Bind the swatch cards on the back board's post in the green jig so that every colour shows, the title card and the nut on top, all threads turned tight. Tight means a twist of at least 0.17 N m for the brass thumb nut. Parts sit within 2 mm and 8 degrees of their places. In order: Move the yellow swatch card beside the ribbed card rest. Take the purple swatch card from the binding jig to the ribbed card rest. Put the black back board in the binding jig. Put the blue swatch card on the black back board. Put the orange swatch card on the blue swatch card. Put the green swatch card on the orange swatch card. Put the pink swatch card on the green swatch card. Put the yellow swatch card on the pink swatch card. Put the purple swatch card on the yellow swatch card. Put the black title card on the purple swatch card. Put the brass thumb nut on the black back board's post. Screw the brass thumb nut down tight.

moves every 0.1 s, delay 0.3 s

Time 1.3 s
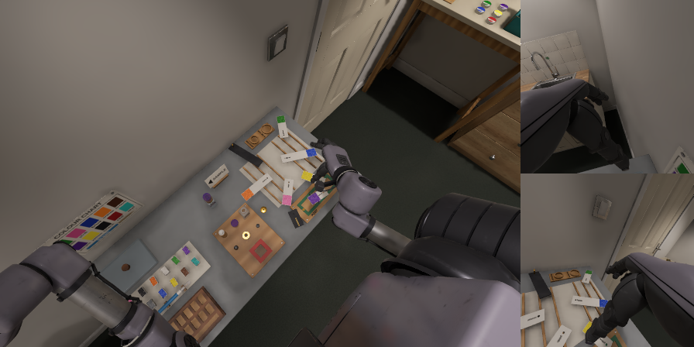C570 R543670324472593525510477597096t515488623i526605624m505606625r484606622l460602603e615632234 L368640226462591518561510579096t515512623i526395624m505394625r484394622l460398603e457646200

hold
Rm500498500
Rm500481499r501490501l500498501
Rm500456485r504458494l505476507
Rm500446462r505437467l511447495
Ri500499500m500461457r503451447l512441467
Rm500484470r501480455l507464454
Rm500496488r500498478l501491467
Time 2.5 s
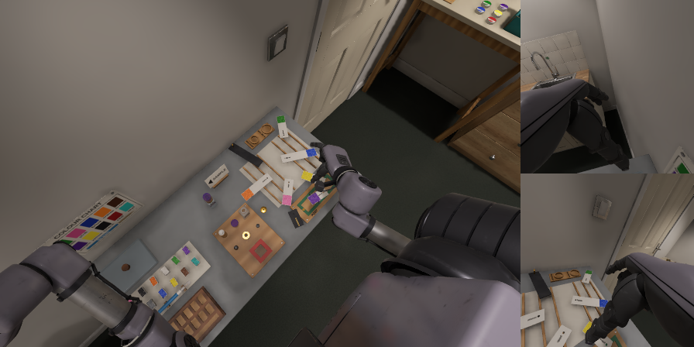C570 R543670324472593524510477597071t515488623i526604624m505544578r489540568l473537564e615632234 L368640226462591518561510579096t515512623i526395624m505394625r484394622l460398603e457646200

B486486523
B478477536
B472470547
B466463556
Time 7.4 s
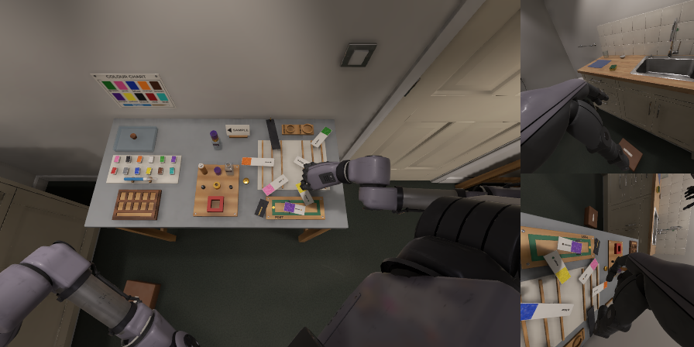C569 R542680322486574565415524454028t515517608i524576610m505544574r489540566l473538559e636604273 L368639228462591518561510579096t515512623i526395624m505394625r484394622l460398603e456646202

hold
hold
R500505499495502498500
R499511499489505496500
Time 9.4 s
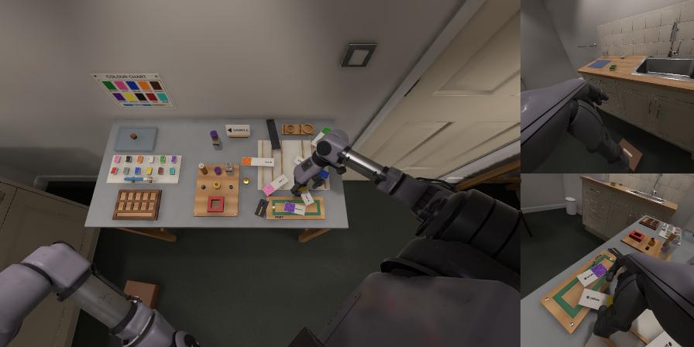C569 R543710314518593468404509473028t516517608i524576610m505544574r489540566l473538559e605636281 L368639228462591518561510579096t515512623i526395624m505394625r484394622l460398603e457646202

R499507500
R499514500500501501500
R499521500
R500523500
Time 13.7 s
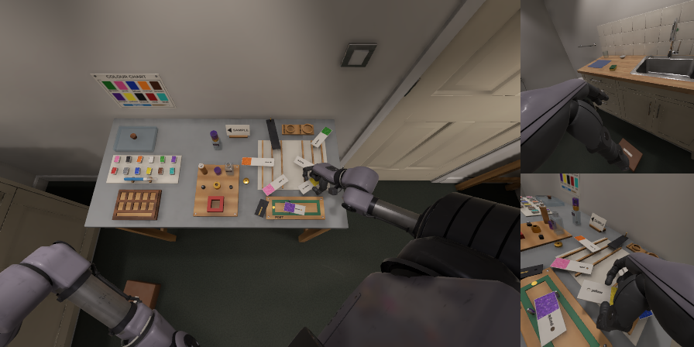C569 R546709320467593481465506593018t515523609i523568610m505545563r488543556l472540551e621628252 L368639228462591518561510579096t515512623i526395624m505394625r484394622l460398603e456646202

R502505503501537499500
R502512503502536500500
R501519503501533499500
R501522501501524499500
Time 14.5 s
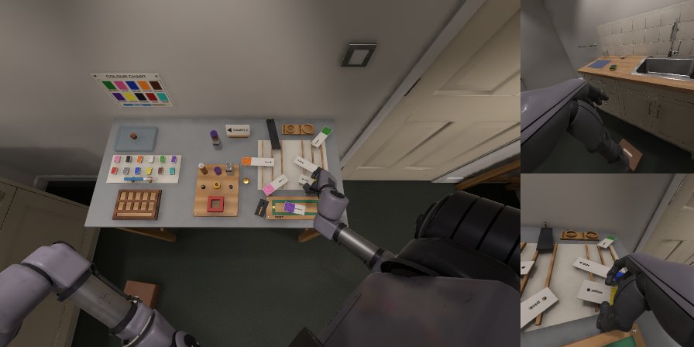C569 R548716324467593518557504582018t515523609i523568610m505545563r488543556l472540551e596643233 L368639228462591518561510579096t515512623i526395624m505394625r484394622l460398603e457646202

R500502500m500500501l500500501
Rr500500501
hold
hold
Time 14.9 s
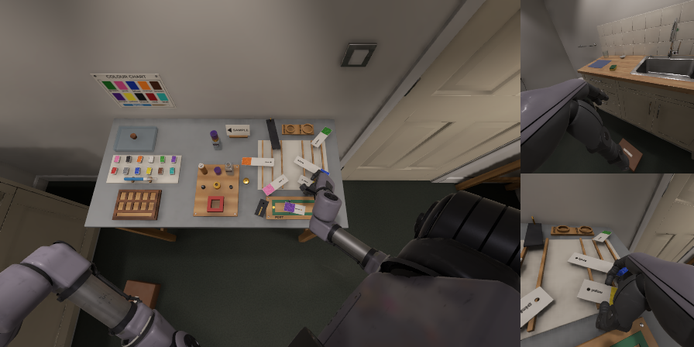C569 R548720324468593520561504579018t515523609i523568610m505545562r488543556l472540550e593644234 L368639228462591518561510579096t515512623i526395624m505394625r484394622l460398603e457646202

Rt501504499i500496498
R500501500t500501500i500499500
Rt500499500i500501500
hold
Rt500498500i500502500
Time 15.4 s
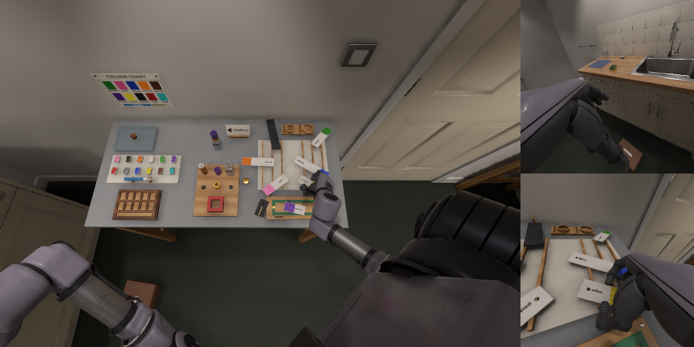C569 R548720324469593520561504579018t516523609i523568610m505545564r488543557l472540551e593644234 L368639228462591518561510579096t515512623i526395624m505394625r484394622l460398603e457646202

Rt500497500i500504500m500499502r500499502l500499502
Rt500494501i501506500m500499505r500499505l500499504
Rt500496500m500499507r500499505l500499504
Rm500499507r500499505l500499504
Rm500500505r500499504l500499504
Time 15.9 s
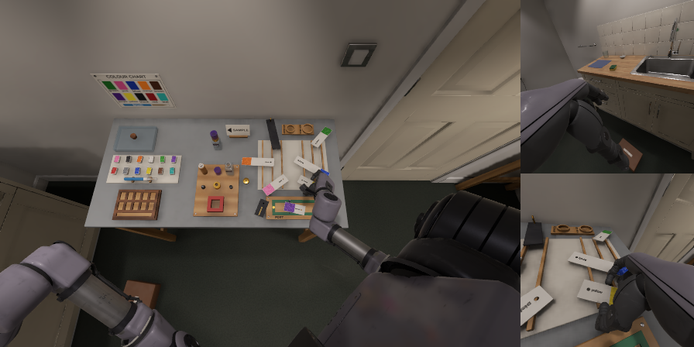C569 R548720324469593520561504579021t515521609i523570610m505545564r488542557l472540552e593644234 L368639228462591518561510579096t515512623i526395624m505394625r484394622l460398603e457646202

R500497500t500499500i500502500m500500503r500499503l500499503
R500492500r500499502
R500486499500496500500
R498480498500489499500
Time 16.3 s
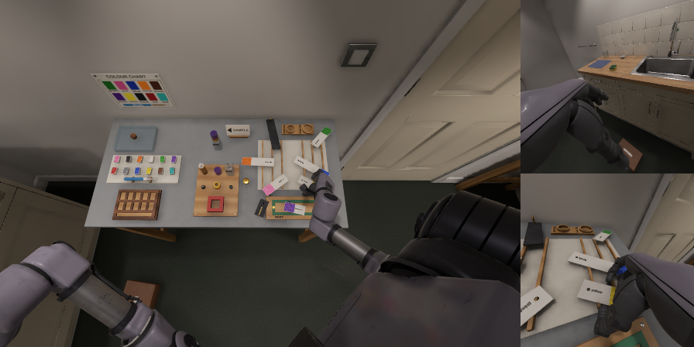C569 R548720324469593520561504579027t515517609i523575610m505543573r489541564l473538557e593644234 L368639228462591518561510579096t515512623i526395624m505394625r484394622l460398603e457646202

R497479496499480498500
R495480494499471497500
R494487492499466496500
R493493491499464496500
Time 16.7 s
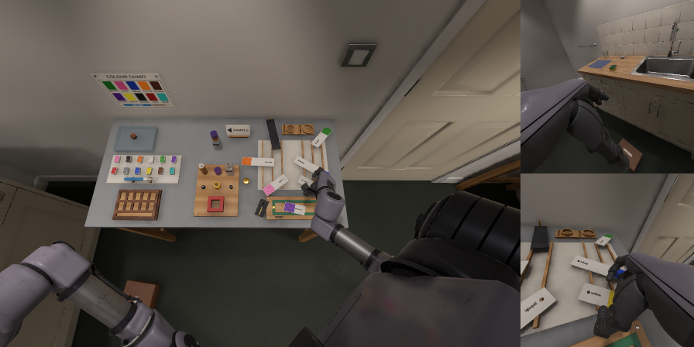C569 R548715324468593518556503583029t515516609i524577610m505543574r489540566l473538559e596643233 L368639228462591518561510579096t515512623i526395624m505394625r484394622l460398603e457646202

R492497492500463496500
R493499492500464496500
R493500491501464496500
R491500491501463497500
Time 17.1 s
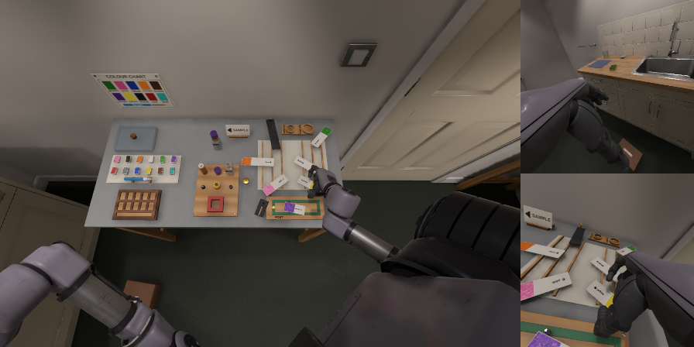C569 R546710321468595504521503598029t515516609i524577610m505543574r489540566l473538559e606637235 L368639228462591518561510579096t515512623i526395624m505394625r484394622l460398603e456646202

R492500491502463497500
R492499492502463497500
R492499491503463497500
R492499491503463497500
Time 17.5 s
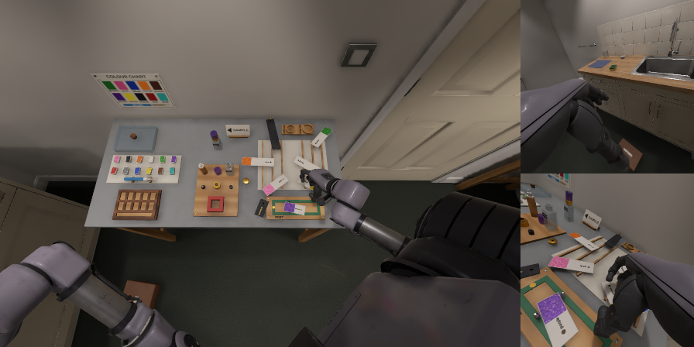C569 R543710316476596489465502594029t515516609i524577610m505543574r489540566l473538559e613634241 L368639228462591518561510579096t515512623i526395624m505394625r484394622l460398603e456646202

R492500490503464497500
R492499490503463498500
R492498490503463499500
R492498490503463499500
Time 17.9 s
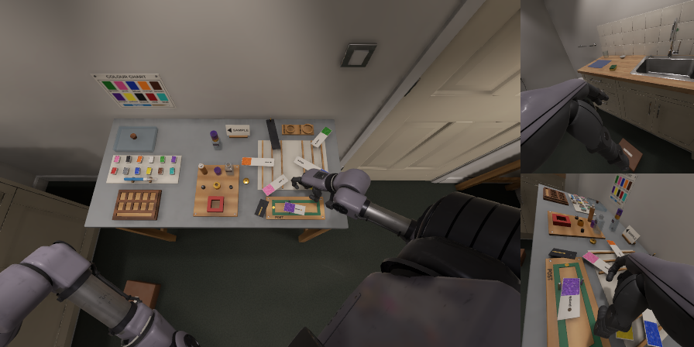C569 R540709312488598483423501564029t515516609i524577610m505543574r489540566l473538559e618631252 L368639228462591518561510579096t515512623i526395624m505394625r484394622l460398603e457646202

R492497489503463499500
R493497489503463500500
R493496490503464501500
R493497490503464501500
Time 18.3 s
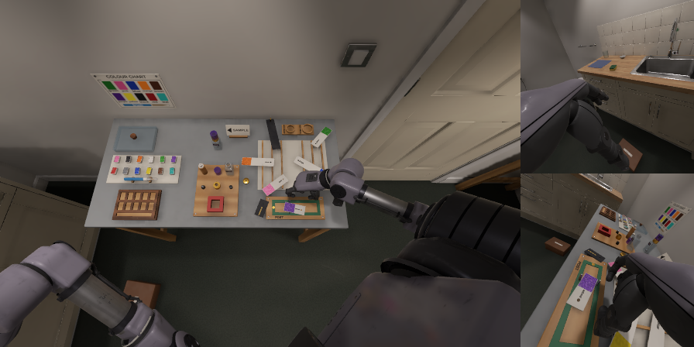C569 R537709308498599485401501517029t515516609i524577610m505543574r489540566l473538559e617632262 L368639228462591518561510579096t515512623i526395624m505394625r484394622l460398603e457646202

R493497489503463501500
R493497489503463502500
R494496490503467502500
R495497492502474501500
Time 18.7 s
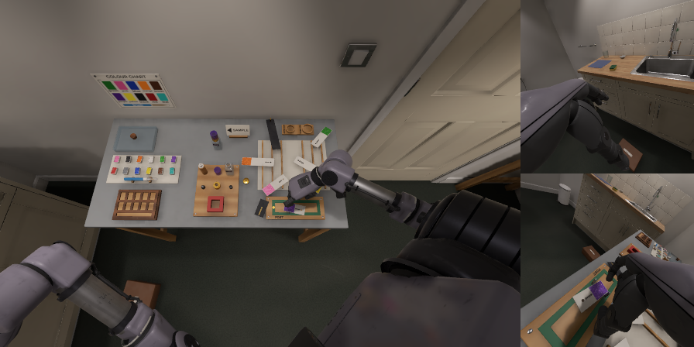C569 R534707304503600491406500466029t515516609i524577610m505543574r489540566l473538559e611636266 L368639228462591518561510579096t515512623i526395624m505394625r484394622l460398603e457646202

R498499495501484500500
R499500498500492500500
hold
hold
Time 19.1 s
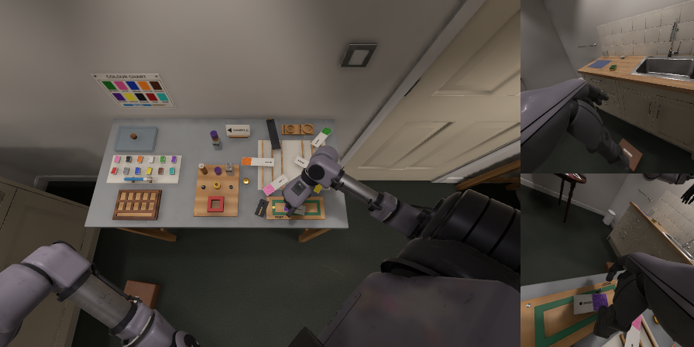C569 R531706300503600497430500429029t515516609i524577610m505543574r489540566l473538559e601643265 L368639228462591518561510579096t515512623i526395624m505394625r484394622l460398603e457646202

hold
R501500500
R503500499500501500500 B502500503
R506500497 B504500506
R509500496500502500500 B505499509
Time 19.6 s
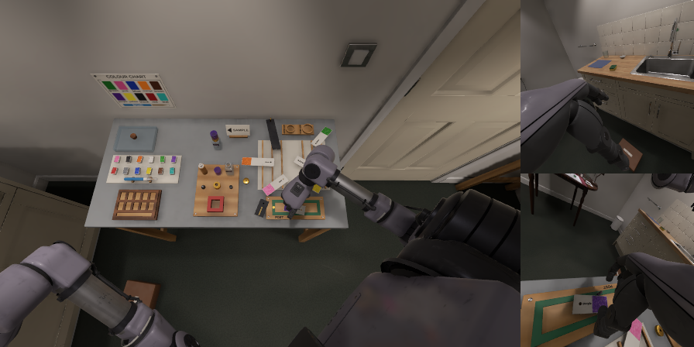C569 R531706299503600498435500424029t515516609i524577610m505543574r489540566l473538559e598644265 L368639228462591518561510579096t515512623i526395624m505394625r484394622l460398603e457646202

R512500494500503499500 B507499512
R515500492500503500500 B508499515
R516500491500503500500 B510499518
R518500490500504500500 B511498519
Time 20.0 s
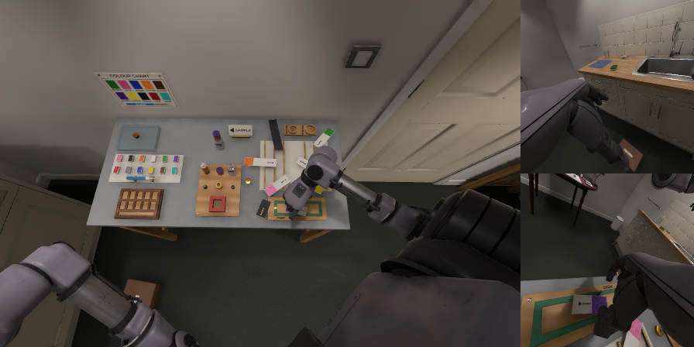C569 R532705300503600498434500425029t515516609i524577610m505543574r489540566l473538559e601641267 L367638229462591518561510579096t515512623i526395624m505394625r484394622l460398603e456645203

R520500489500505500500 B512498521
R521500487500505500500 B512498523
R521500486500504500500 B513498523
R521500486500504500500 B513498524
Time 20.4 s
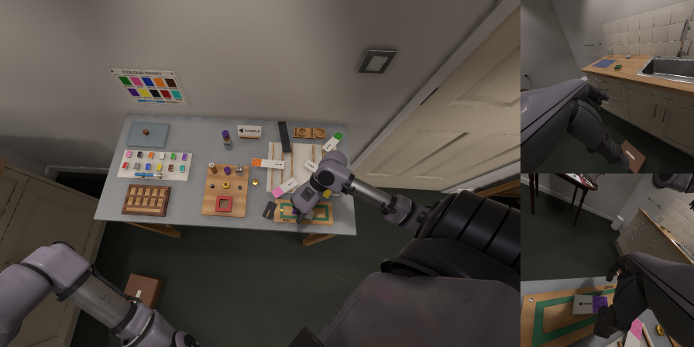C569 R543705295503600498431500428029t515516609i524577610m505543574r489540566l473538559e614636264 L372638227462591518561510579096t515512623i526395624m505394625r484394622l460398603e460645202

R521500486500505500500 B513498524
R521500485500505500500 B513498524
R521500485500505501500 B513498523
R519500487500504501500 B512498522
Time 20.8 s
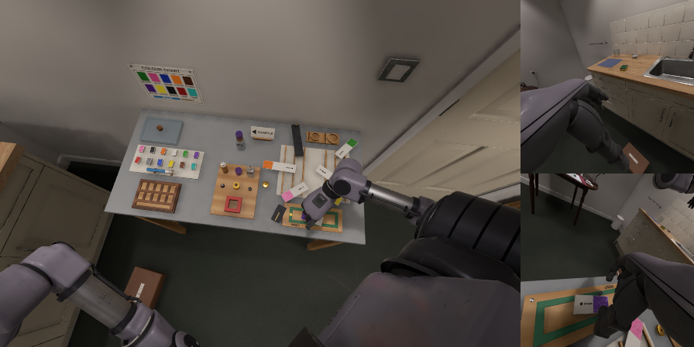C569 R550705289503600498427501432029t515516609i524577610m505543574r489540566l473538559e624626264 L370638225462591518560510580096t515512623i526395624m505394625r484394622l460398603e459645200

R516500487499504500500 B511499520
R515500487499503500500 B510499518
R512500490500503500500 B509499515
R511500491 B507499513
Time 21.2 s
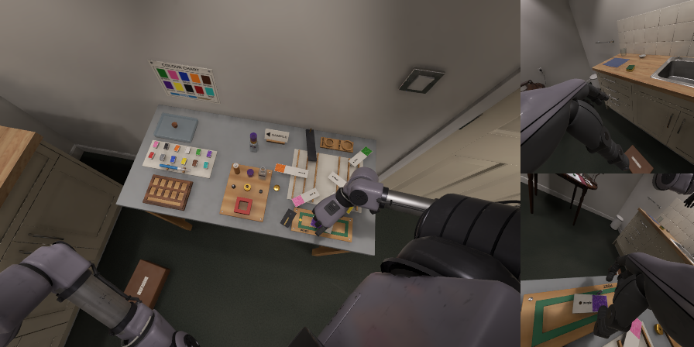C568 R553701287502600498422500438029t515516609i524577610m505543574r489540566l473538559e627611268 L364634231462591518561510579096t515512623i526395624m505394625r484394622l460398603e453640205

R508500493500502500500 B505499510
R505500495 B504499507
R503500498500501500500 B502499504
R501500499
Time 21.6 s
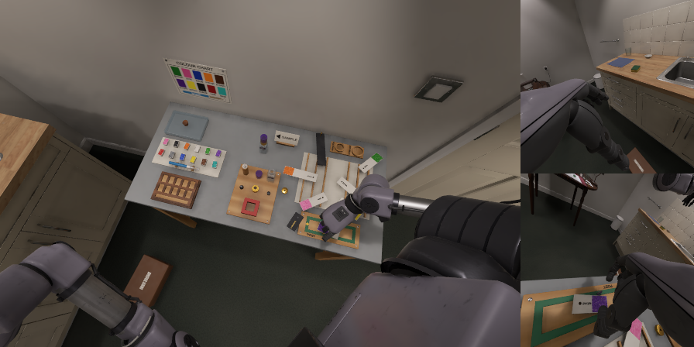C569 R561706280503600497419500441029t515516609i524577610m505543574r489540566l473538559e634610265 L367640229462591518561510579096t515512623i526395624m505394625r484394622l460398603e456646202

hold
hold
hold
hold
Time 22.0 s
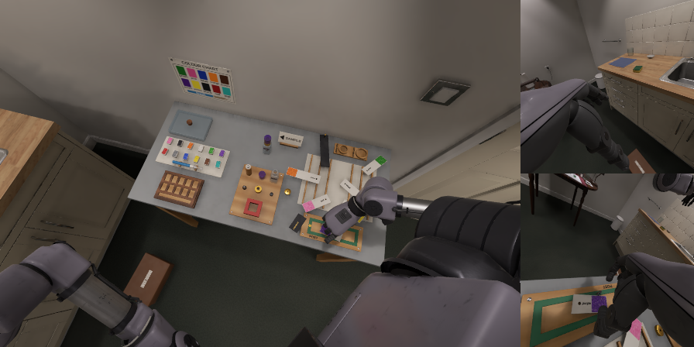C568 R563704280502600497419500442029t515516609i524577610m505543574r489540566l473538559e635606267 L367637229462591518560510579096t515512623i526395624m505394625r484394622l460398603e456644204

R500496500
R500493500
R500491500500497500500
R501495500501492500500
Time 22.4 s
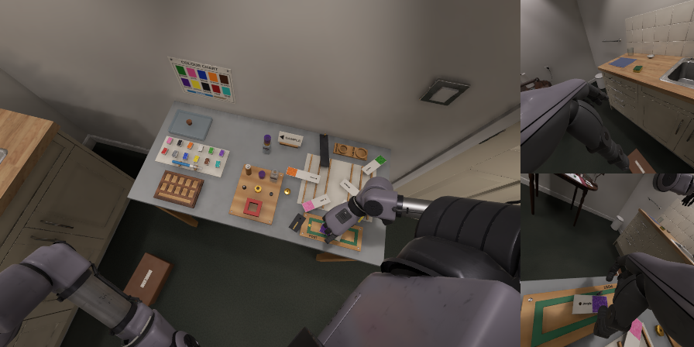C569 R563704280502600497419500442029t515516609i524577610m505543574r489540566l473538559e635606267 L368637229462591518560510579096t515512623i526395624m505394625r484394622l460398603e456644204

R501506500501484501500
R500517500502479502500
R498519499501481502500
R499514499501486501500
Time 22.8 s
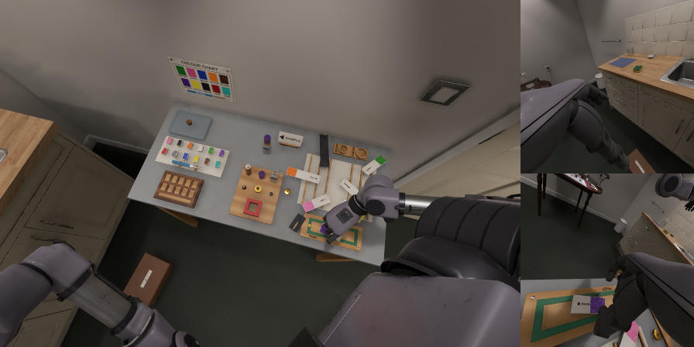C568 R563702280503600498423501436029t515516609i524577610m505543574r489540566l473538559e636603271 L368637229462591518560510579096t515512623i526395624m505394625r484394622l460398603e456644204

R500508500500492501500
R501504500500496500500
hold
hold
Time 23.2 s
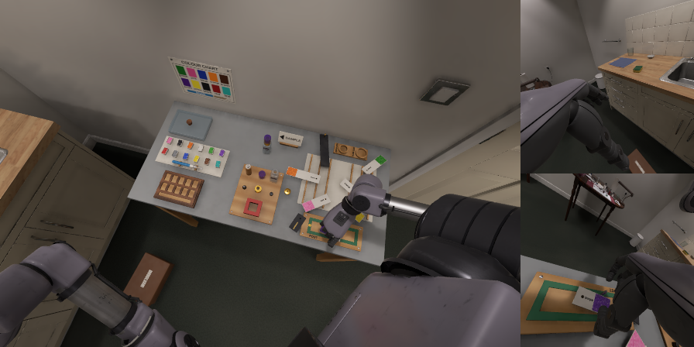C569 R563708280500600500441500419029t515516609i524577610m505543574r489540566l473538559e630615263 L368637229462591518560510579096t515512623i526395624m505394625r484394622l460398603e456644204

hold
R500506501
R500513501
R499519501
R499521501
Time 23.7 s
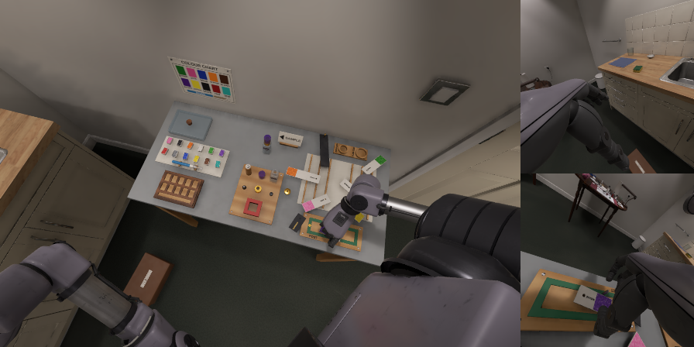C569 R563709280500600500443500418029t515516609i524577610m505543574r489540566l473538559e628617262 L368637229462591518560510579096t515512623i526395624m505394625r484394622l460398603e456644204

R500517501
R500510500501500500500
R501504500
Rm500500501
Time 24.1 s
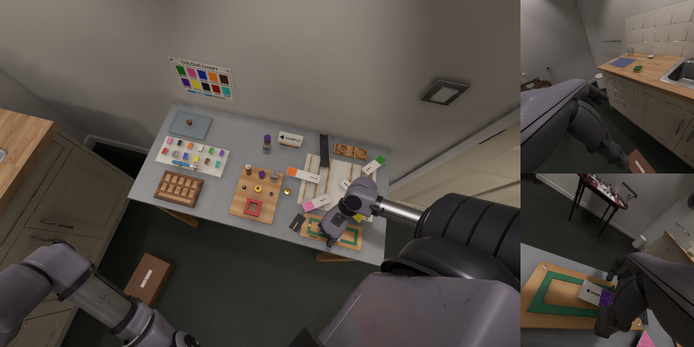C569 R563716281500600500443500418029t515516609i524577610m505543574r489540566l473538559e624623258 L368637229462591518560510579096t515512623i526395624m505394625r484394622l460398603e456644204

hold
hold
R501501500t500502500i500501500
R502499499t500505499i500498499m500500499
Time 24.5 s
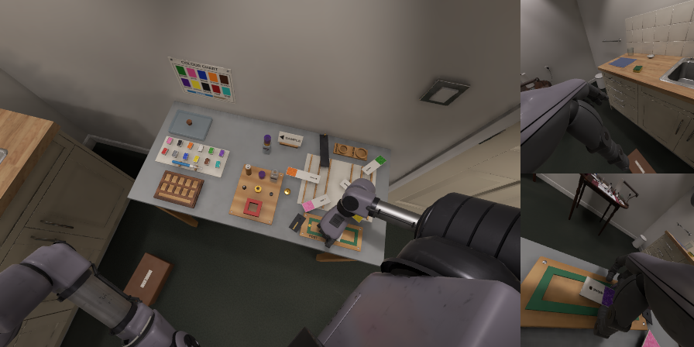C568 R563718281499600500443500418029t515516609i524577610m505543573r489540566l473538559e622625257 L368637229462591518560510579096t515512623i526395624m505394625r484394622l460398603e456644204

R507498496t501507499i500495499m500500497r500500497l500500497
R511498494i500495498
R511501494t500497500i500500501m500500502r500500501l500500501
R508504496i500502501
R504505497
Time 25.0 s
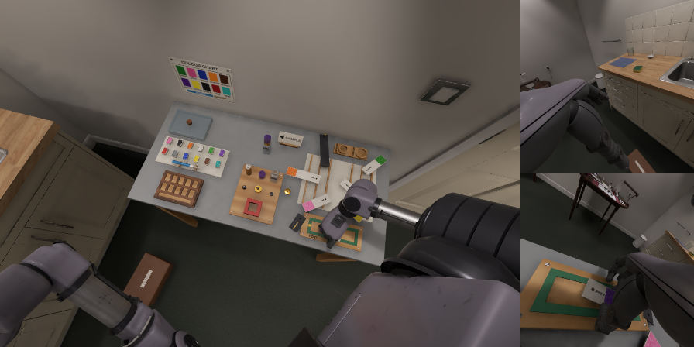C569 R564717280500600500443500418022t516522608i523574609m505544572r489540564l473538557e624623257 L368637229462591518560510579096t515512623i526395624m505394625r484394622l460398603e456644204

R502504499
hold
hold
R500501500496500496500t500503501i500498500
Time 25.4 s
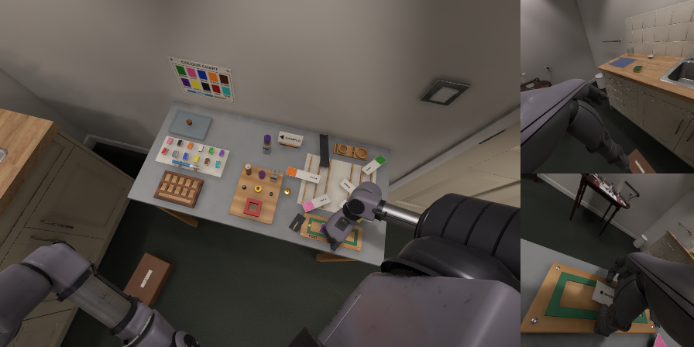C569 R567719278500600501443500418026t516518608i523575610m505544574r489540566l473538559e625621257 L368637229462591518560510579096t515512623i526395624m505394625r484394622l460398603e456644204

R501501500494500494500t500506501i500495500
R500501501495500495500t500506500
Ri500495500
Ri500495500
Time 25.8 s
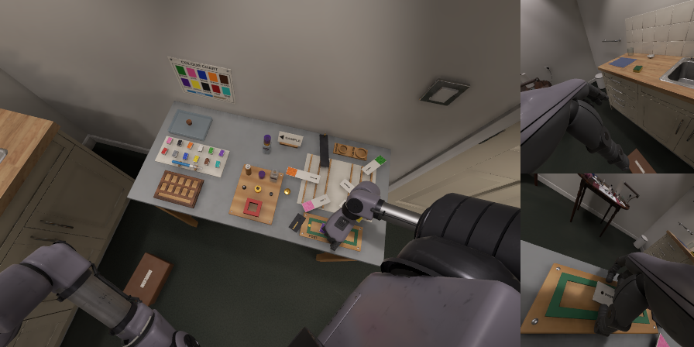C569 R567719278503600497443499418024t516519608i523573610m505544574r489540566l473538559e624622257 L368637229462591518560510579096t515512623i526395624m505394625r484394622l460398603e456644204

Rt500501500i500495500
Rt500501500i500495500
Rt500502500i500495500
Rt500503500i500495500
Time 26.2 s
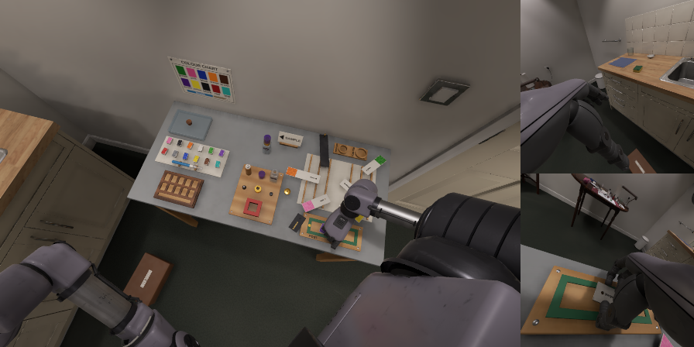C569 R568718278505600494443498418016t516524608i523567610m505544574r489540566l473538559e623624258 L368637229462591518560510579096t515512623i526395624m505394625r484394622l460398603e456644204

Rt500504500i500495500
Rt500504500i500495500
Rt500504500i500495500
Rt500504500i500495500
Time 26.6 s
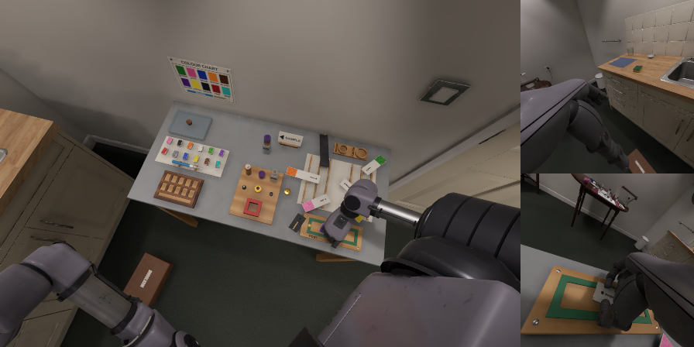C569 R568718278505600494443498418010t516527608i522560610m505544574r489540566l473538559e623624258 L368637229462591518560510579096t515512623i526395624m505394625r484394622l460398603e456644204

R500500501t500504500i500495500
R500496501t500504500i500495500
R500489503500503497500t500504500
R501481506501508492500t500505500
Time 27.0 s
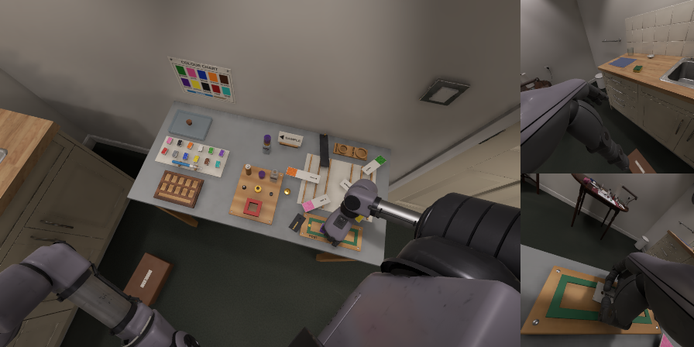C569 R568718278505600494443498418002t516532609i521554610m505544574r489540566l473538559e623624258 L368637229462591518560510579096t515512623i526395624m505394625r484394622l460398603e456644204

R501478512502514487500t500505500
R501479519504521481500t500505500
R501486525505527478500t500505500
R501493527506530478500t500502498i500497498
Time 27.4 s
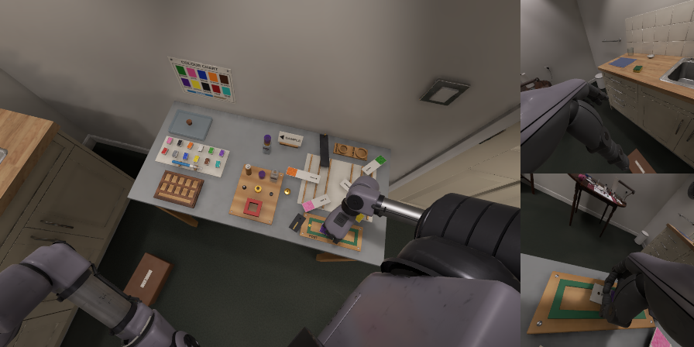C569 R568714279510599495439502421000t516536609i521550610m505544574r489540566l473538559e626621260 L368637229462591518560510579096t515512623i526395624m505394625r484394622l460398603e456644204

R502498527507531479500t501502498m500500498r500500498l500500499
R503500527508532481500m500500497r500500497l500500497
R503501526509532483500m500500497r500500497
R504501526510532484500t500503499m500500497r500500497l500500498
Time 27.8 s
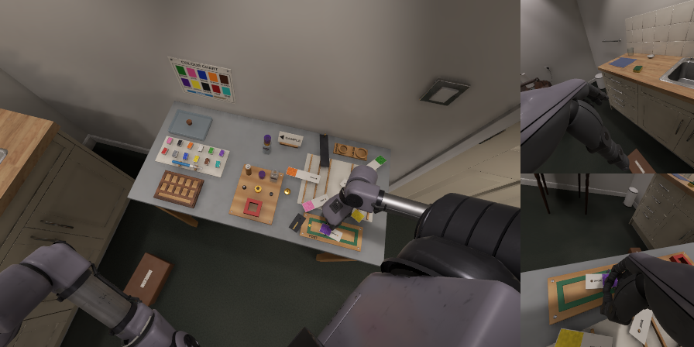C569 R570708290538592492418530452000t515540609i521550610m505544574r489540566l473538559e627619264 L368637229462591518560510579096t515512623i526395624m505394625r484394622l460398603e456644204

R504501526511532486500m500500497r500501498l500500498
R505501528512533487500
R505501527513532490500r500501499
R505501526514532491500
